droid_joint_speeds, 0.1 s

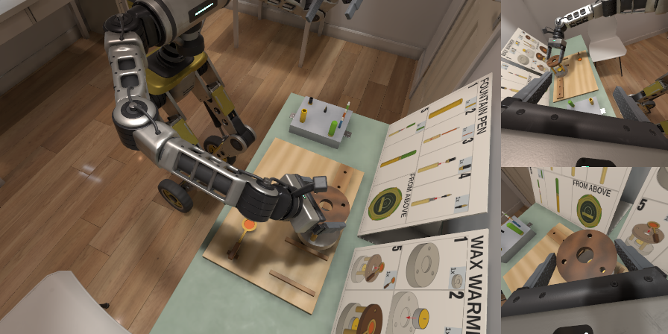R joints 89 41 -93 47 -40 58 -68, 664 -256 138, 43 68 -60, 84 -54 0, 103. L joints 58 37 -15 104 -71 90 -54, 429 122 321, 8 -91 -41, -89 12 -43, 110. Torso joints 312. Camera 715 -628 747, -33 48 -82, 81 58 2

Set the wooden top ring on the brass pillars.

[-0.05, -0.13, 0.04, -0.29, 0.07, 0.17, -0.13, 0.16, -0.01, 0.01, 0.01, 0.00, 0.01, 0.00, -0.01, 0.00, 0.001]
